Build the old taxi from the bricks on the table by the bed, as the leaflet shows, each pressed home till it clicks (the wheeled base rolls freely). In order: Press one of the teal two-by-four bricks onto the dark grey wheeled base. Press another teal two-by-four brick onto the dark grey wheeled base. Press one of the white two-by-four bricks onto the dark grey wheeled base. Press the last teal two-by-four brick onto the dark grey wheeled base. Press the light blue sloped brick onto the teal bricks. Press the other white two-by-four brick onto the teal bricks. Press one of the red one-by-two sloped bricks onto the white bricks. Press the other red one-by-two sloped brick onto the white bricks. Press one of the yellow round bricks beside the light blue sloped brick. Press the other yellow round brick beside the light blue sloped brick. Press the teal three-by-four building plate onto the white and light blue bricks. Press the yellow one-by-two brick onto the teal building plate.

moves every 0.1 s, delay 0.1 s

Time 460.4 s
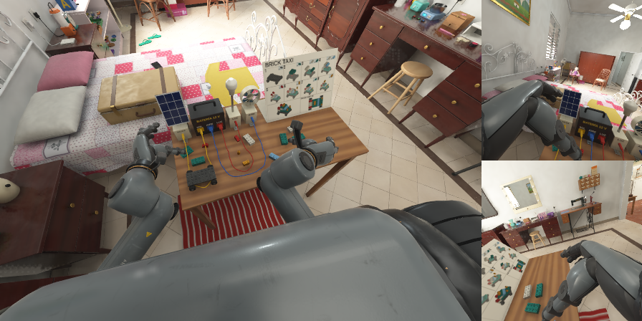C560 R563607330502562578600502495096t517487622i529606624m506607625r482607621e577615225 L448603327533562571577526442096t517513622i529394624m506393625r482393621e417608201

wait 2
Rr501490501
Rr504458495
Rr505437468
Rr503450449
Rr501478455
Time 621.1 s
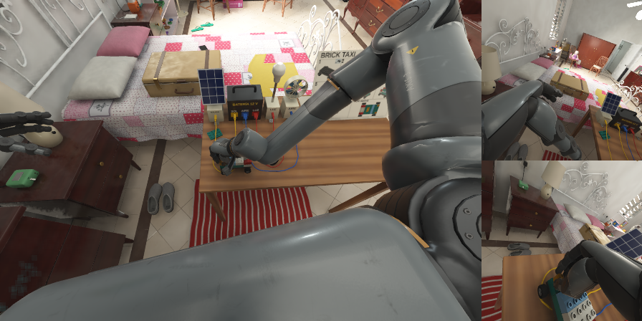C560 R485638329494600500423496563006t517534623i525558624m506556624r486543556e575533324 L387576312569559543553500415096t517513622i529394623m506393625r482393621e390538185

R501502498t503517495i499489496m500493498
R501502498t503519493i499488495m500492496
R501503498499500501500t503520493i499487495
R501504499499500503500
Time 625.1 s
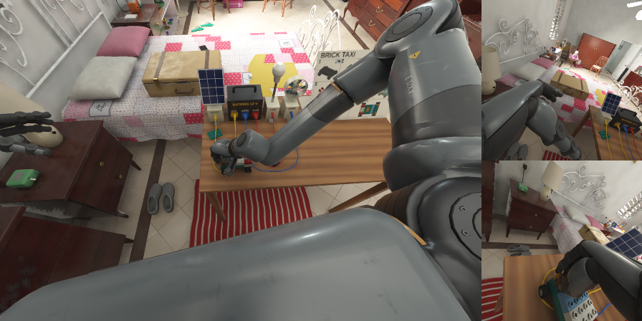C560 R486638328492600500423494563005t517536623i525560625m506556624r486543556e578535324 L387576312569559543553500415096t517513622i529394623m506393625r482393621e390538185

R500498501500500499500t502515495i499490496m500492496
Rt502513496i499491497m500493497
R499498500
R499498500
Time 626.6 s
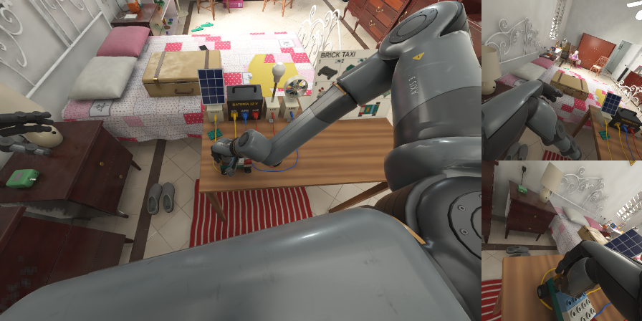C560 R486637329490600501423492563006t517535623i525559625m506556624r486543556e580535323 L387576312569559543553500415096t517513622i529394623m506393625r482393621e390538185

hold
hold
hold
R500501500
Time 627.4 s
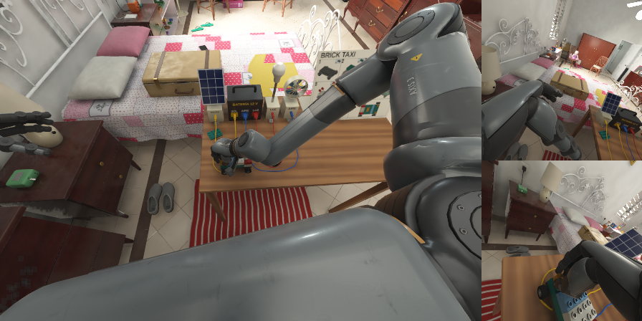C560 R486637329490600501423492563006t517535623i525559625m506556624r486543556e580536324 L387576312569559543553500415096t517513622i529394623m506393625r482393621e390538185

Rt502515495i499490497m500492496e499501500
R501502499t502518494i499489496m500491495
Rt502520493i499488496m500490495
Rt503521492i499487495m500489494
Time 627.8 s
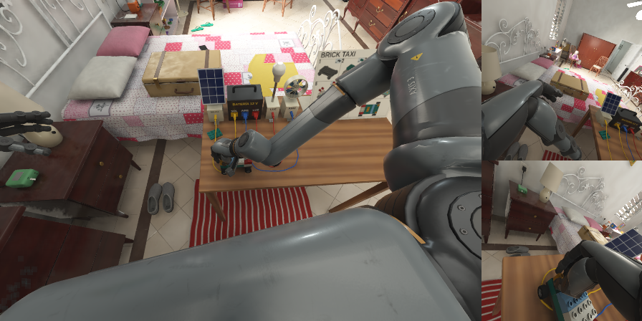C560 R486637329490599501423492563006t517535623i525559625m506556624r486543556e579535324 L387576312569559543553500415096t517513622i529394623m506393625r482393621e390538185

hold
hold
hold
hold
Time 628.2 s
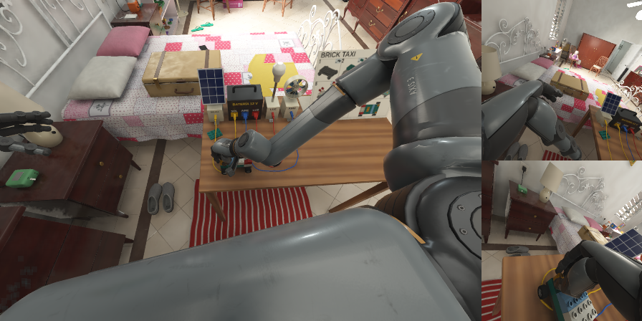C560 R486637329490599501423492563005t517536623i525559625m506556624r486543556e579535324 L387576312569559543553500415096t517513622i529394623m506393625r482393621e390538185

R500500500
R501499500
R501499500t502517494i499489496m500491495
Rt502514495i499491496m500493496
hold
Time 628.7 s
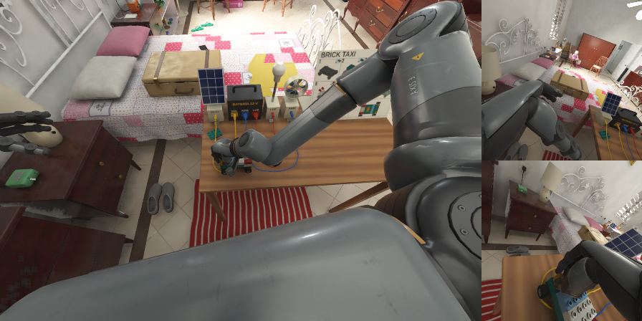C560 R486637329490600501423492563006t517535623i525559625m506556624r486543556e580535323 L387576312569559543553500415096t517513622i529394623m506393625r482393621e390538185

hold
Ri499491497
hold
hold
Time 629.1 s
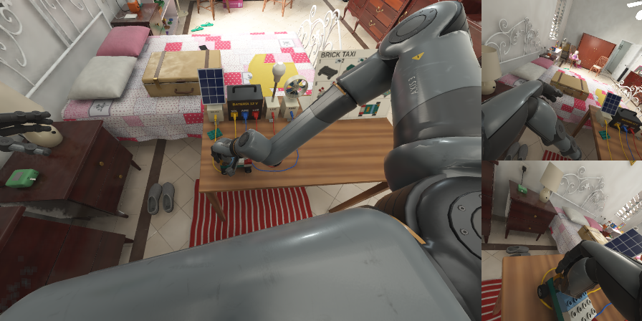C560 R486637329490600501423492563006t517535623i525560624m506556624r486543556e580535323 L387576312569559543553500415096t517513622i529394623m506393625r482393621e390538185

R500501499
hold
R500502500
hold
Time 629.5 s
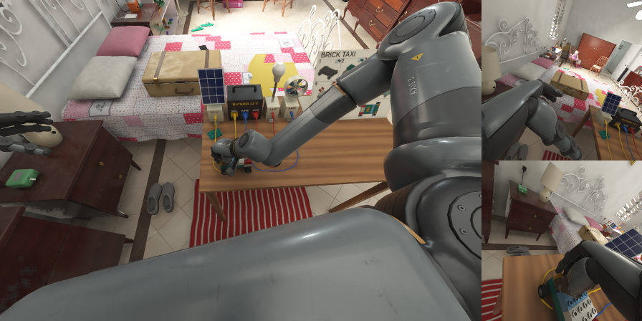C560 R486637328490600501423492563006t517535623i525560624m506556624r486543556e580536324 L387576312569559543553500415096t517513622i529394623m506393625r482393621e390538185

R501502500
hold
Rt501515495i499490497m500492496
Rt502517494i499489496m500491496
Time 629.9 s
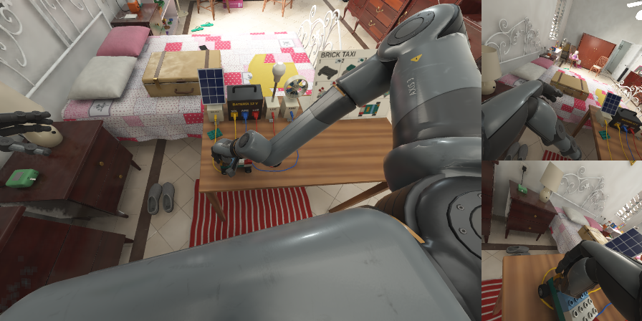C560 R486638329490600501423492563006t517535623i525560624m506556624r486543556e580536324 L387576312569559543553500415096t517513622i529394623m506393625r482393621e390538185

Rt502519493i499488496m500490495
Rt502520492i499487495
hold
hold
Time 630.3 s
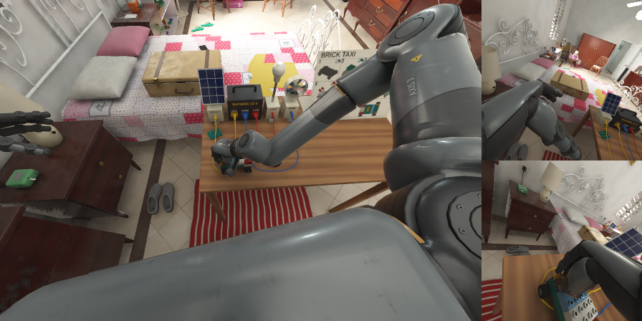C560 R486638329490600501423492563005t517536623i525559624m506556624r486543556e580536324 L387576312569559543553500415096t517513622i529394623m506393625r482393621e390538185

R501503500500500501500
R501504499499500502500
R501504499499500502500
R501504499
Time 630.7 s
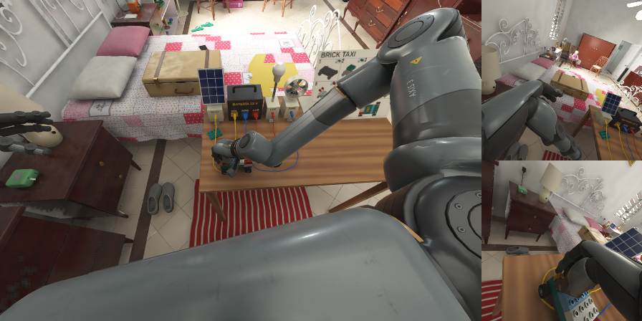C560 R486638329488599500423491563005t517536623i525559624m506556624r486543556e581538323 L387576312569559543553500415096t517513622i529394623m506393625r482393621e390538185

hold
R502505499
R501505499499500500500
hold
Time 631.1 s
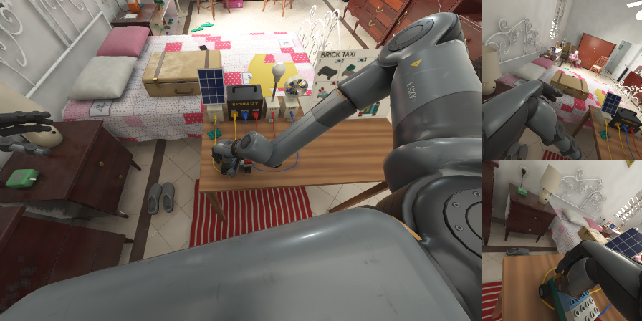C560 R486639329487599501423490563005t517536623i525559624m506556624r486543556e582538323 L387576312569559543553500415096t517513622i529394623m506393625r482393621e390538185

hold
R502505499
Lm500507500r500502500
Lm500533495r502520501
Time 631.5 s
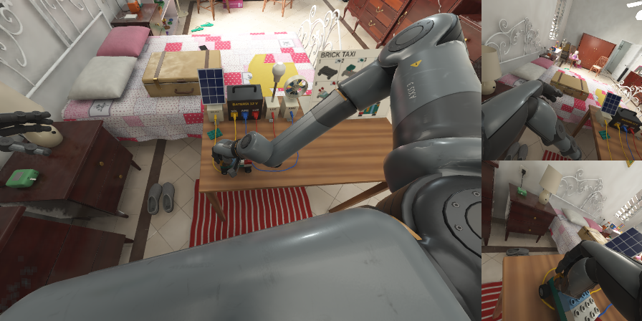C560 R486639329487599500423490563005t517536623i525559624m506556624r486543556e582538323 L387576312569559543553500415096t517513622i529394623m506393625r482393621e390538185

Lm500555474r504551488
Li500501500m500550458r505561459
Lm500527462r503542450
hold
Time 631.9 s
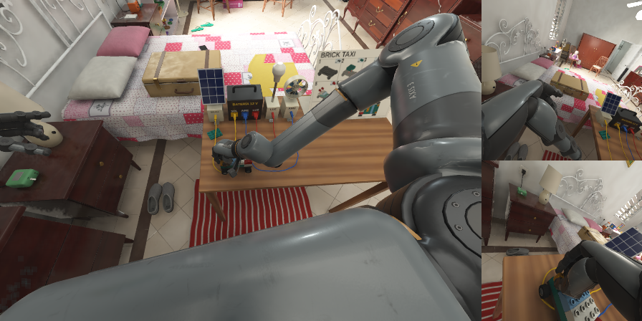C560 R486639329487599500423490563005t517536623i525559624m506556624r486543556e582538323 L387576312569559543553500415073t517513622i529395624m506452591r487455594e390538185

Lm500503493
Lm500501494r500500494
Re498501501 Lr500499495
R500503499
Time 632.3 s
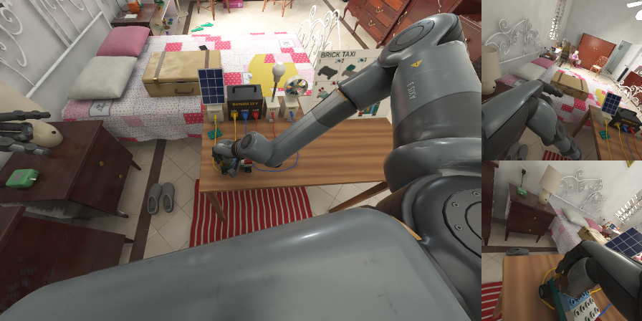C560 R486639329487599500423490563005t517536623i525559624m506556624r486543556e582538323 L387576312569559543553500415071t517513622i529395624m506456576r487460569e390538185

R500501500t502515495i499490497m500492496
R500501500500500500500t501505499i500497499m500497499
Rt500499500i500501500m500501500
Rt500499500i500501500
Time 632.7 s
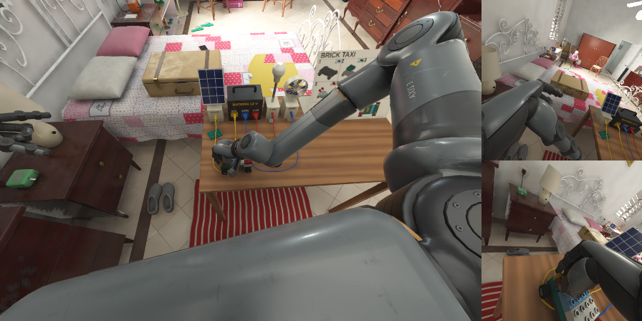C560 R486639329487599500423490563007t517535623i525560625m506556624r486543556e581538323 L387576312569559543553500415071t517513622i529395624m506456575r487460567e390538185

Rt500499500i500502500m500502500
Rt500498500i500502500m500503500
R500500500t500494500i501505500m500508500r500499502
Rt500493500i501506500m500510500r500498505
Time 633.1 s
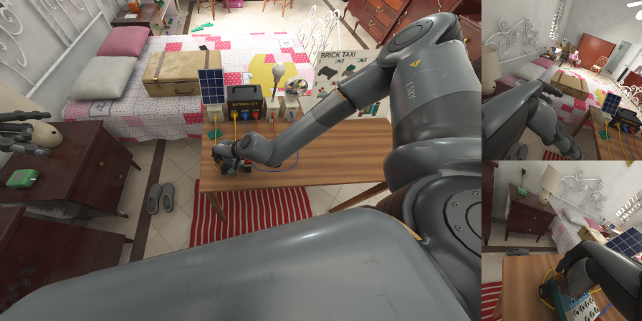C560 R486639329487599500423490563012t517533623i525563625m506559624r486543556e581538323 L387576312569559543553500415071t517513622i529395624m506456575r487460567e390538185

Rt500495500i500503500m500507500r500497506
Rm500503500r500498507
R501498500r500499505 L501502501t500497501i499508502
R503486501499500501500r500500504 L506510507501500499500t500492502i499513502
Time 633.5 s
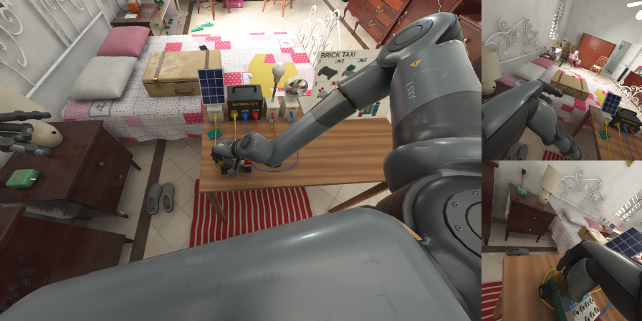C560 R486639329487599500423490563024t517527623i525567625m506568624r487540564e582538323 L387576312569559543553500415071t517513622i529395624m506456575r487460567e390539185

R507474503497501503500 L513519515501500498500t500488501i499515498
R520469510490502509500 L520527522502499497500t500490501i499511495
R534471516484504514500 L526532526502499497500t500490498i499510489
R544474519481505517500 L531531528502498498500t500489491i500504493
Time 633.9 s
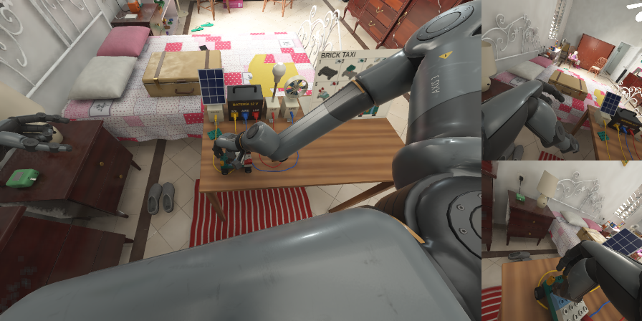C560 R491630330481598494425490565024t517527623i525567625m506567624r487540566e592533318 L392584318571556544553500415051t517501624i527412623m506456575r487460567e388541190

R547476519480506518500 L533529528501498499500t500488486i500504493
R547478518481507518500 L534528527500498501500t500490491i500502500
R546478518482508518500 L534527527498498503500t500489501i499514495m500500498r500500498
R546479517484509517500 L535524526497498504500t500500498i500502496m500500501r500500501
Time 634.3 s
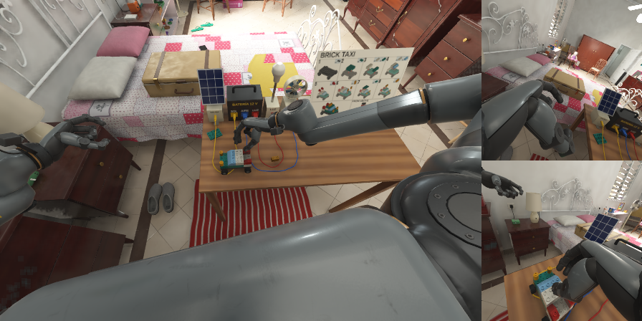C560 R508618338457585470433492574024t517527623i525567625m506567624r487540567e615537299 L405597330570554546554500416033t517487612i527419614m506456575r487460567e382549201

R544479515486510517500 L535520526497499506500t500496498i500503499m500500499r500501500
R544480514488512516500 L536519526496499508500t500502494i500496498m500500501r500500501e495511538
R545480513490514514500 L536520526494499510500t500503497i500497499e498521538
R546478512492516511500 L539523524491499512500
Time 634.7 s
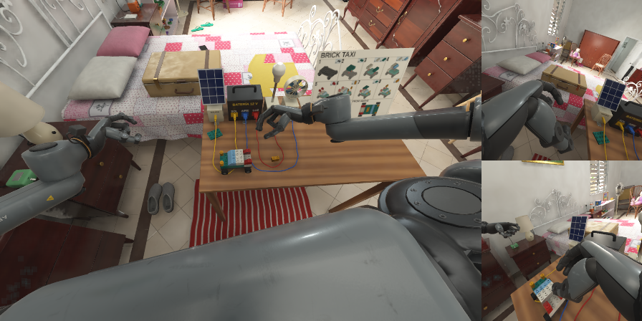C560 R530607345430561463449494586024t517527623i525567625m506567624r487540567e624534282 L422608343564563544556501417027t517483610i527424610m506456574r487460567e379557221

R545477510493517509500 L540521525491499514500
R545476509495517505500 L539521526490500515500
R545474509497517502500 L539522527489500516500
R544473508499517499500 L539523528488500518500e524520563
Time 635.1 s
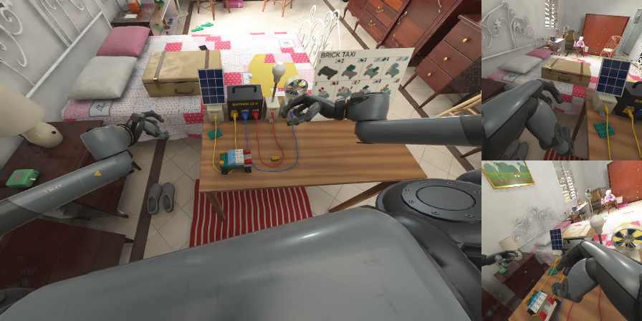C560 R549595350417551478473497596024t517527623i525567625m506567624r487540567e626524268 L438618354549581533557500418031t517486609i527421610m506456575r487460567e383567244

R543472508499517497500 L539524528488500520500e532516565
R542472508499515495500 L538524527487501521500e541513565
R540473508499514494500 L538525527487501521500e549510562
R533477507499511495500 L536526526488501520500e555507556
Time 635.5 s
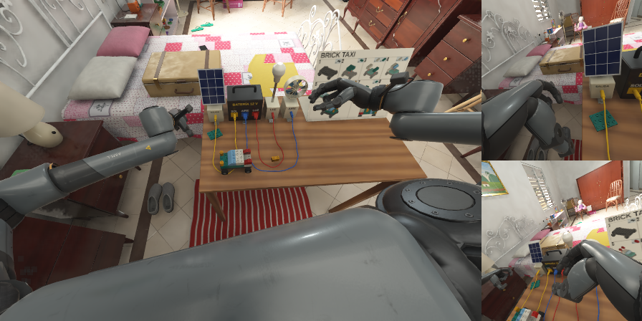C560 R568583355416555497497500600024t517527623i525567625m506567624r487540567e624514254 L454630366523596515556500417031t517486609i527421610m506456575r487460567e400573273

R525482505500508497500 L533526524489500519500e558505547
R515489503500505498500 L523526517492500513500e546505530
R506496502 L511525508497500506500
R500499500 L502517502
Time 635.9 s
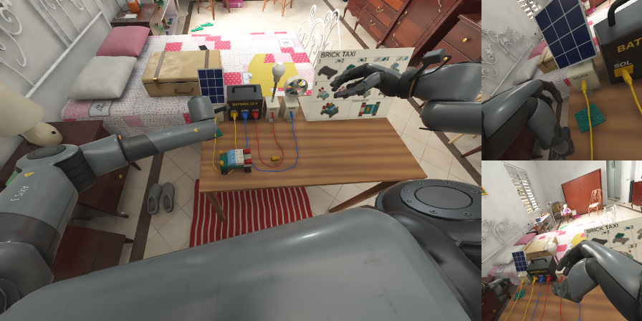C560 R577577357419559506508500600024t517527623i525567625m506567624r487540567e621511250 L465641374500600500555500417031t517486609i527421610m506456575r487460567e419576286

L499508500500500500500
L499501500
hold
hold
